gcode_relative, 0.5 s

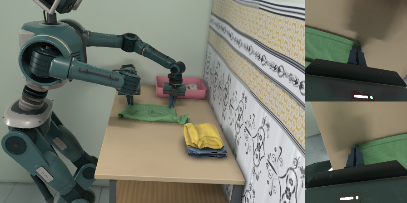R 358 210 17, 9 37 -92, 100 -7 7, 4. L 570 190 14, -6 9 -99, 100 -4 -6, 4. Base. Camera 340 -1358 646, 8 93 -37, 100 -6 6

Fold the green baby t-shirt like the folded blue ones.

T1 G91 G1 X-0.2 Y-6.3 Z19.1 A1.2 B0.0 C0.3 S6.3
T2 G91 G1 X0.3 Y-5.6 Z21.5 A0.8 B-1.7 C-0.1 S5.9
